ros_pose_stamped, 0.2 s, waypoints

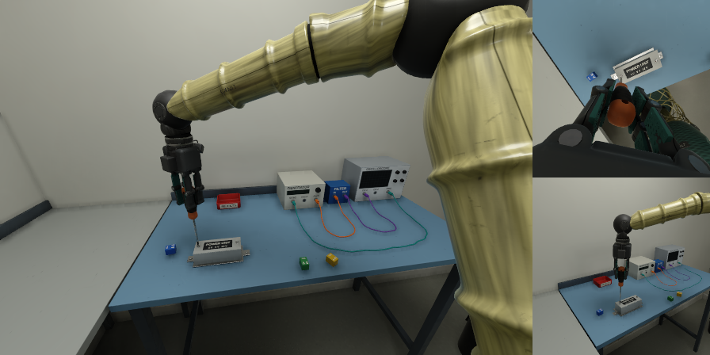R 639 107 225, 0 0 -100, -69 -72 0, 31. Base. Camera 143 -18 483, 91 -17 -39, -18 -98 0
pose: {position: {x: 0.6391, y: 0.1068, z: 0.2245}, orientation: {x: 0.929, y: -0.371, z: -0.001, w: 0.000}}
gripper: {position: 0.0309}
base: {forward: 0.0000, left: 0.0000, turn_left: 0.000}

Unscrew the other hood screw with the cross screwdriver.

pose: {position: {x: 0.6373, y: 0.1074, z: 0.2160}, orientation: {x: 0.929, y: -0.370, z: 0.000, w: 0.000}}
gripper: {position: 0.0217}
base: {forward: 0.0005, left: 0.0000, turn_left: 0.000}
